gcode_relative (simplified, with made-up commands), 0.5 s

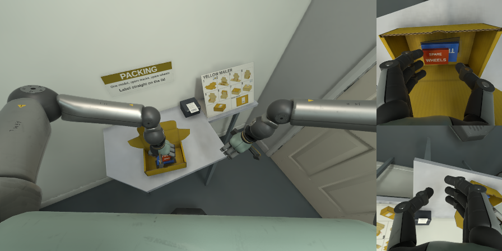R 439 -193 966, 13 23 -96, -70 71 7, 22, tips 0 -20 145, 23 19 147, 0 19 147, -23 19 147. L 434 134 905, 11 1 -99, -12 99 -1, 63, tips 0 42 145, 23 -39 147, 0 -39 147, -23 -34 146. Base. Head 1 53. Camera 129 -2 1565, 60 1 -80, 2 -100 0

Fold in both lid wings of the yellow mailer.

T1 G91 G1 X29.7 Y42.4 Z25.9 A0.0 B0.7 C22.5 S21.6
T2 G91 G1 X-11.6 Y41.5 Z43.8 A-0.5 B-1.0 C-19.8 S77.1
T2 M100 (thumb) 0.0 3.0 0.1
T2 M100 (index) 0.0 -4.3 0.0
T2 M100 (middle) 0.0 -4.2 0.0
T2 M100 (ring) 0.0 -6.6 1.0
